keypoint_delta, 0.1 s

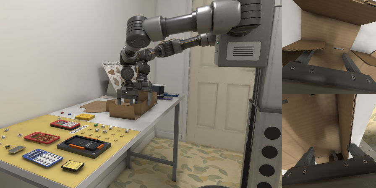R -7 266 1048, -7 94 -34, 93 -6 -37, 100. L -73 294 988, 0 100 0, -93 0 37, 89. Base. Camera 308, 0 20 98, 100 0 0

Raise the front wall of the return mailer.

R498521501504500499495501501 L500509500496500502504500498 B500500500
